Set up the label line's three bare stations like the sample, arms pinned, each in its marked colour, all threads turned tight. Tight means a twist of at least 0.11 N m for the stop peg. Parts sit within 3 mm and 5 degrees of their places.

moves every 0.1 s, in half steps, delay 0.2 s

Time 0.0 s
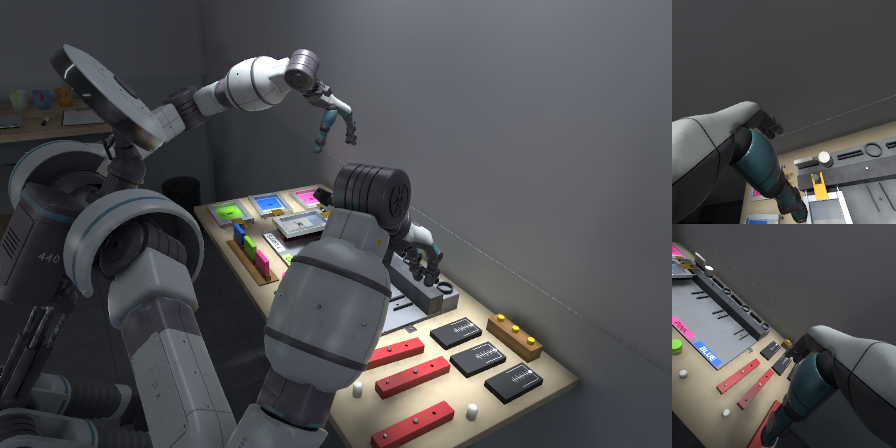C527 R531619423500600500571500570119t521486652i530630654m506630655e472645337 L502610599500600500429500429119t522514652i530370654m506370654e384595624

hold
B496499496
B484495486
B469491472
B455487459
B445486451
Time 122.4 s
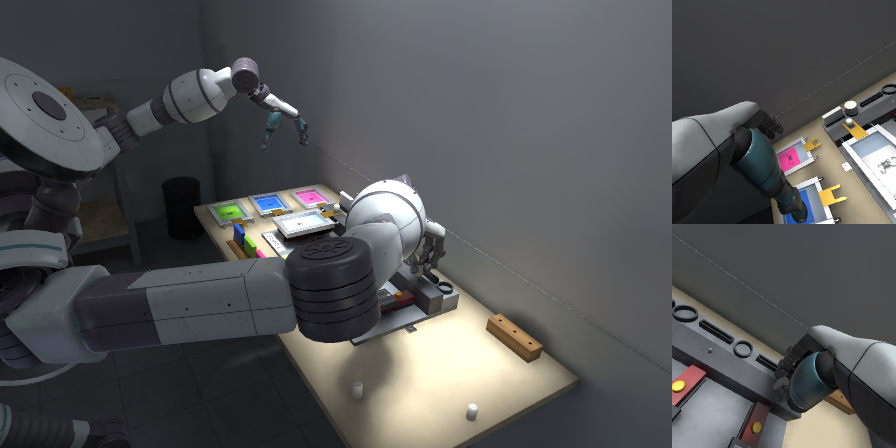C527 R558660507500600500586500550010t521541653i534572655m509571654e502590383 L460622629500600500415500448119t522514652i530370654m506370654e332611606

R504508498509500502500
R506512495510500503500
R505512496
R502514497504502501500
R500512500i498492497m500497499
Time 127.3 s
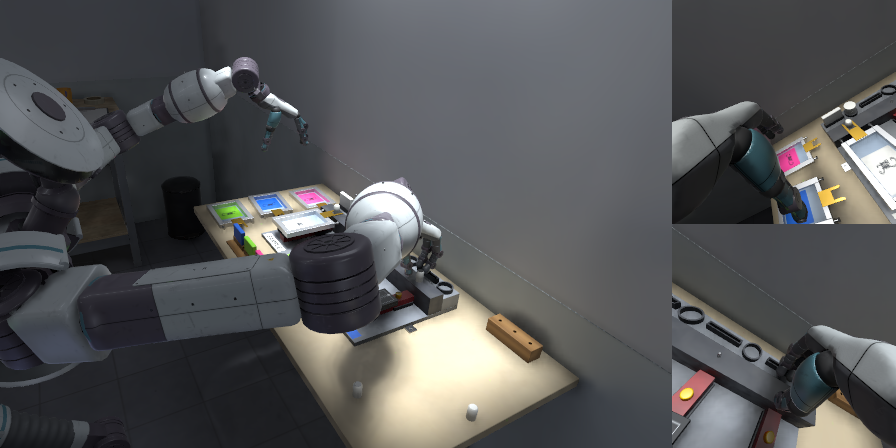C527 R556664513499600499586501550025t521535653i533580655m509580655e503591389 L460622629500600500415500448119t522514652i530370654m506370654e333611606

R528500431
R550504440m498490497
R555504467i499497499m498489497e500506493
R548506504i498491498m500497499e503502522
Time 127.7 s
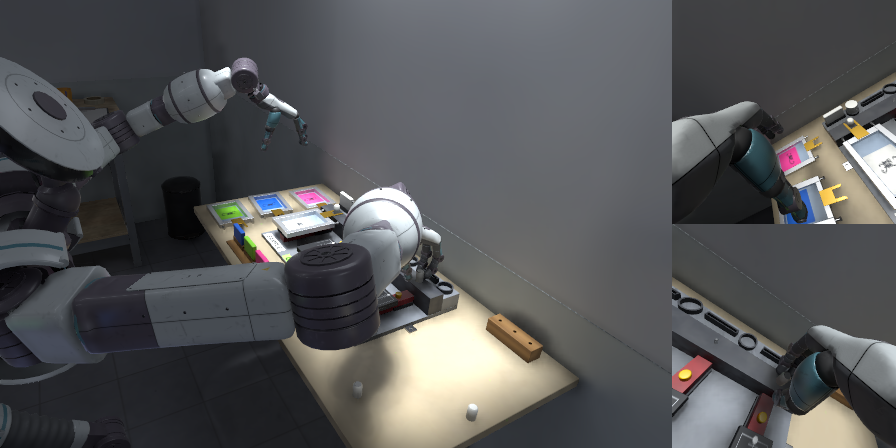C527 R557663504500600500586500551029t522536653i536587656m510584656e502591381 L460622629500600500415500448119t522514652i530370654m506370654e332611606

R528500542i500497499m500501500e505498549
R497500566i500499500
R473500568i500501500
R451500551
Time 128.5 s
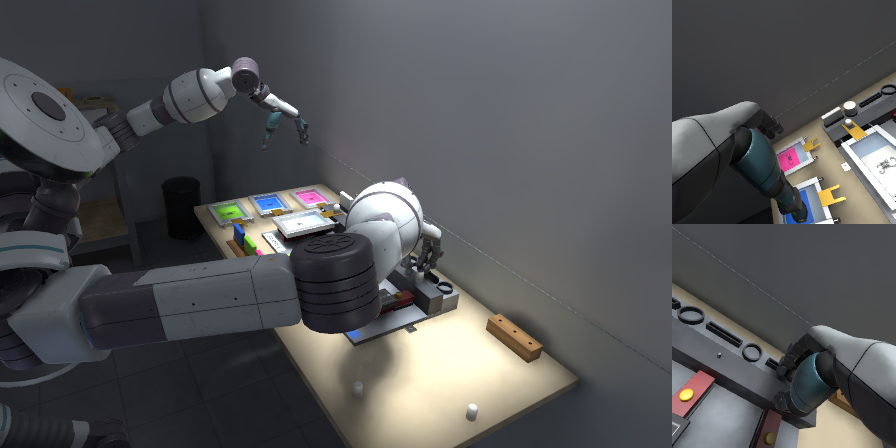C527 R557664513499600499586501550027t519533653i534580654m509580654e503591390 L460622628500600500415500448119t522514652i530370654m506370654e333611606

hold
hold
hold
R490500480
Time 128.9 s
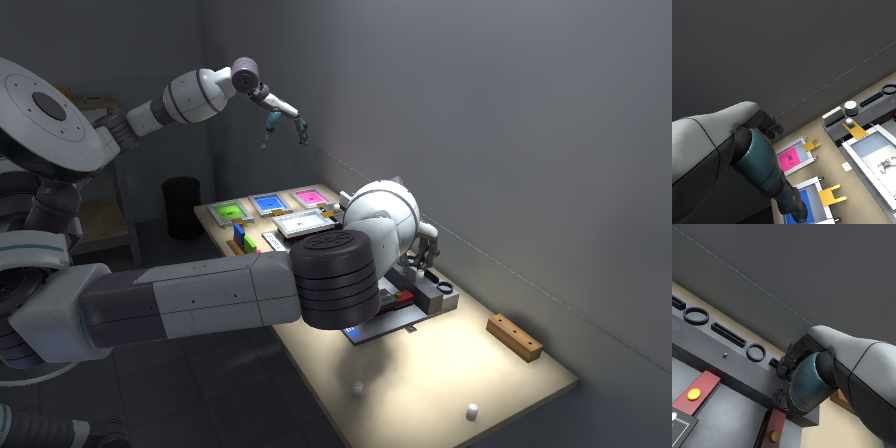C527 R555664514499600499587501550024t522536653i534580654m509580654e503591390 L460622629500600500415500448119t522514652i530370654m506370654e332612606

R487500455
R503500434e494500438
R527500432e494502445
R548504444m499488497e497506465
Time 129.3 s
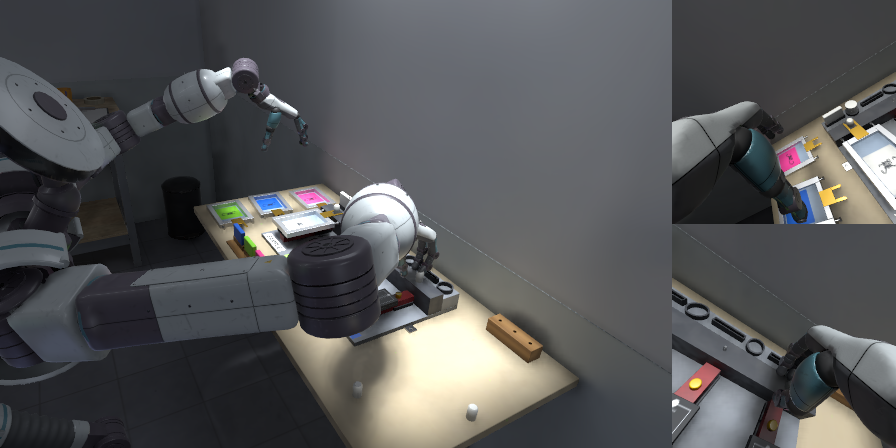C527 R554664510500600499586501550026t522536653i534580654m509584655e502591386 L460622629500600500415500448119t522514652i530370654m506370654e332612606

R557504468m499490497e500508493
R548506504i497491499m500498500
R528502542i499497500m500501501
R497500566
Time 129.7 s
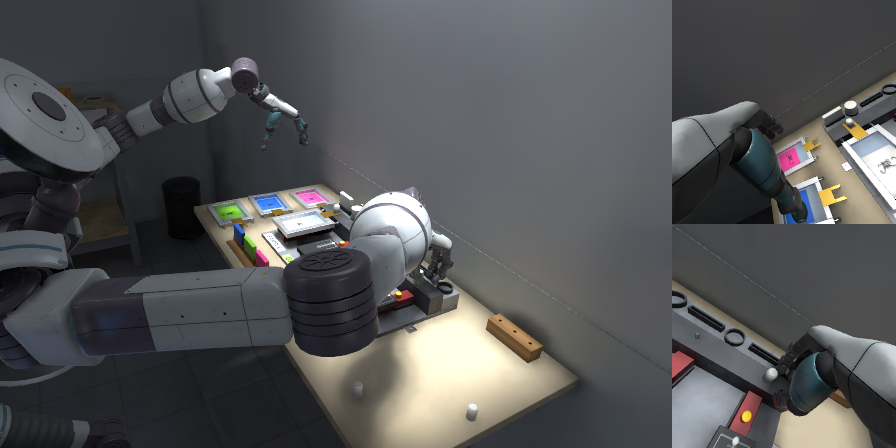C527 R561664500499600500586501550025t522536653i534582655m509579654e502592379 L460622629500600500415500448119t522514652i530370654m506370654e332612606

R473500568i500501500e503494555
R450498550e501488536
R439498531t514505501e497484510
R450500500t516511500
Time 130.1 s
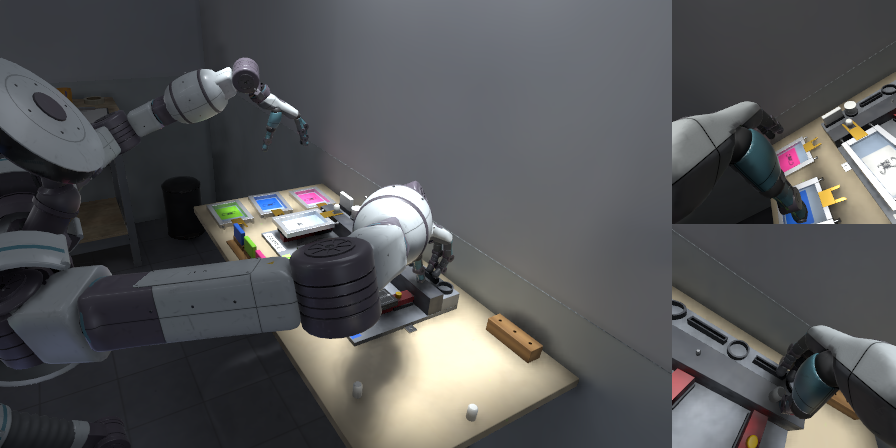C527 R564664509499600499587502550028t509531652i533580655m509580655e503592388 L461622629500600500415500448119t522514652i530370654m506370654e333612606

R473502462t504504500
R504502438t499501500
R528500431t497499500e494502442
R548504441m498490497
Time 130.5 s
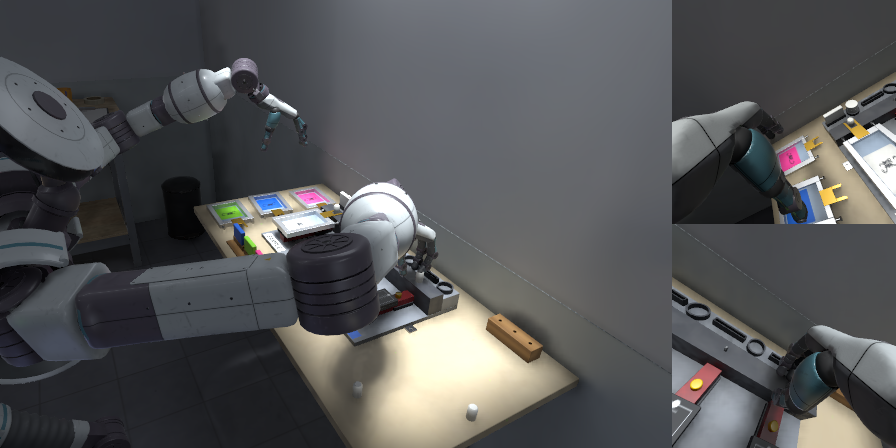C527 R553664510500600500586500551026t524537653i533581655m510586656e502590386 L460622630500600500415500448119t522514652i530370654m506370654e332611606

R554502466i499497499m499490497
R546506505i498491498m500498499
R528500542m500501500
R497502566i500499500e506496562
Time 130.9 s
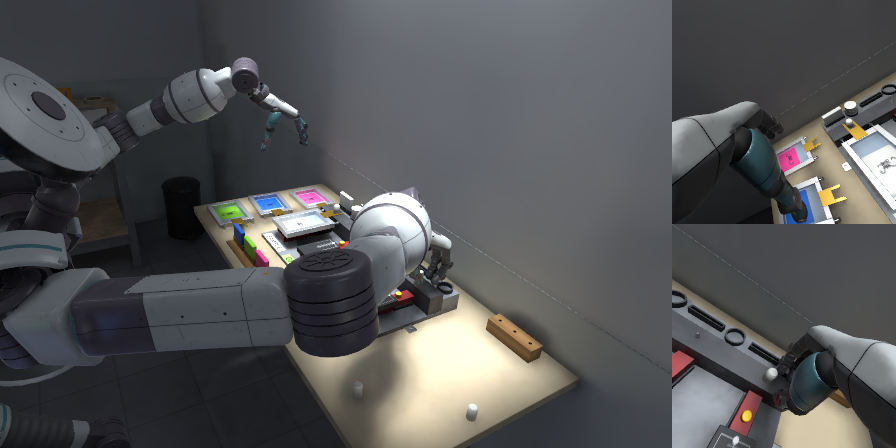C527 R563664500499600500587501550023t521536653i533581655m509578654e502592379 L460622628500600500415500448119t522514652i530370654m506370654e332611606

R473500568i501501500e502490554
R451498551e499486534
R440500530t515506500
R450498500t518511500
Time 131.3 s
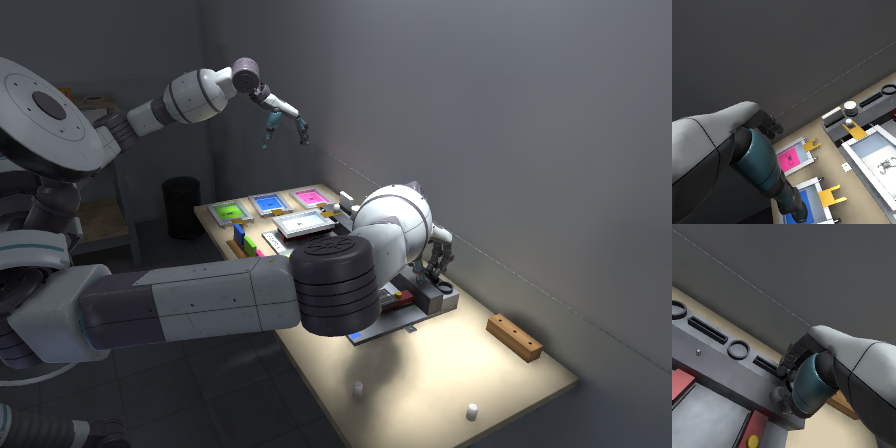C527 R562665510499600499587502550031t507529653i534580654m509580654e503592388 L461622628500600500414500448119t522514652i530370654m506370654e333611606

R473502462t505504500
R504500438t499500500
R529500432e496506446
R553504437t497499500m498492498e496504462
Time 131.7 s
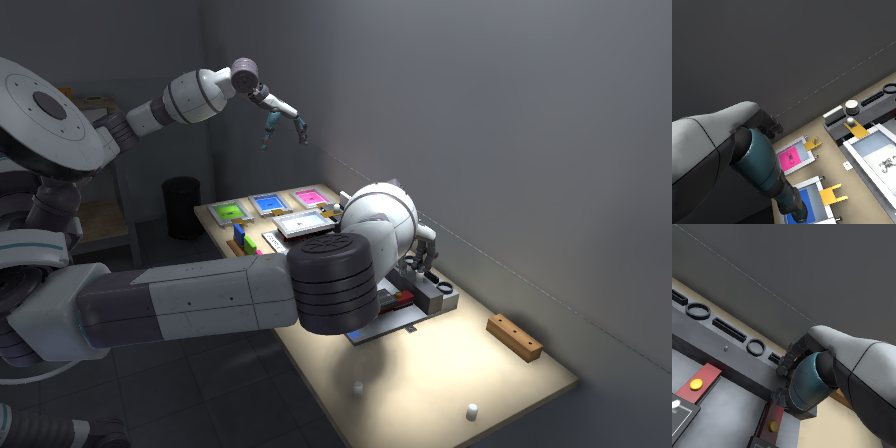C527 R553664510500600500586500551025t525537653i534580654m510585655e502590386 L460622630500600500415500448119t522514652i530370654m506370654e332612606

R554502466i499499500m499490497
R554504496
R531502539m500499500
R499502564m500502501
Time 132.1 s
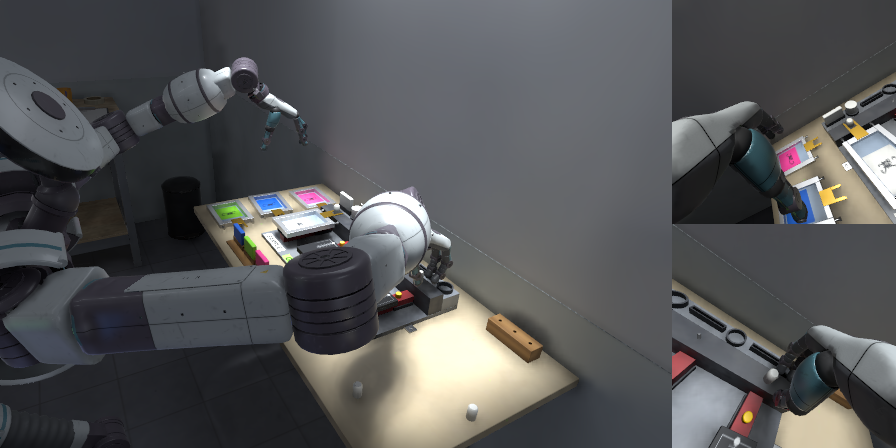C527 R561664501500600499586501551025t521536653i535583655m509580654e502592379 L460622629500600500415500448119t522514652i530370654m506370654e332611606

R473500568e502490554
R451498551
R439498531t514502501
R442496504t518503502
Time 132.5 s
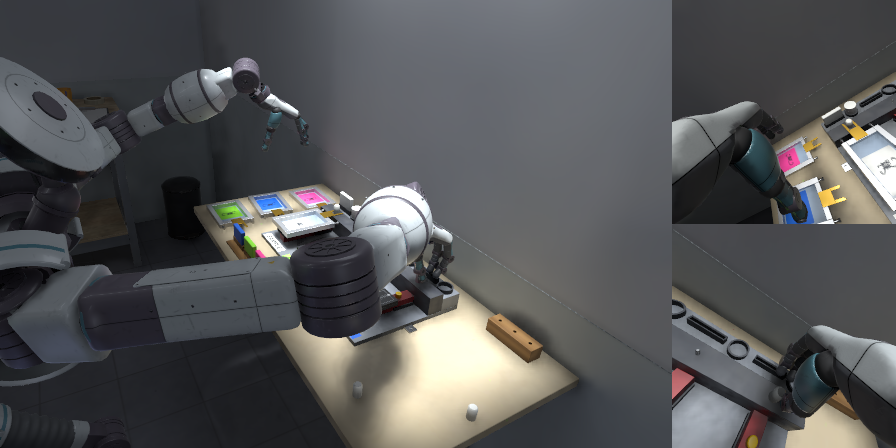C527 R563665509499600499587501550026t505534652i534580654m509580654e503592388 L461622628500600500414500448119t522514652i530370654m506370654e333611606

R465496473t517505500
R504500442t504501500e494496445
R531502433t500499500e494500448
R553504437t497499500m498492498e496506459
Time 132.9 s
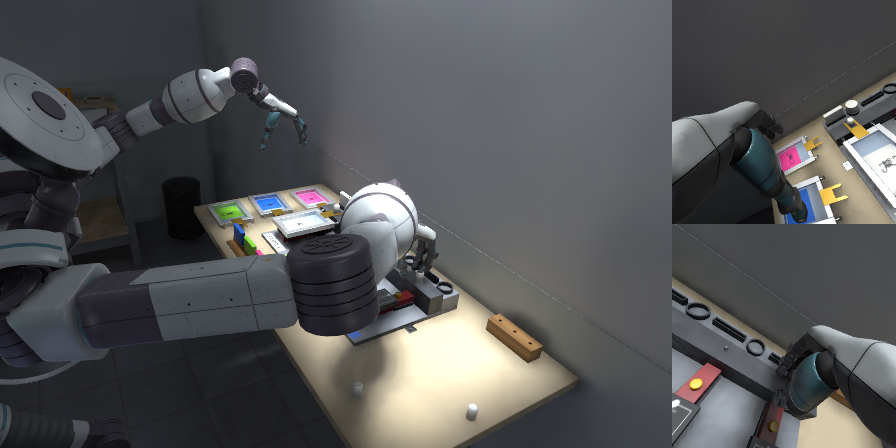C527 R553664510500600499586500551026t524536653i534580654m510585656e503591386 L459622630500600500415500448119t522514652i530370654m506370654e332611606

R552502464m499490497e501512488
R547504501m500497499e504508521
R527500541t499500500m500501500e507502550
R497500566e505496559
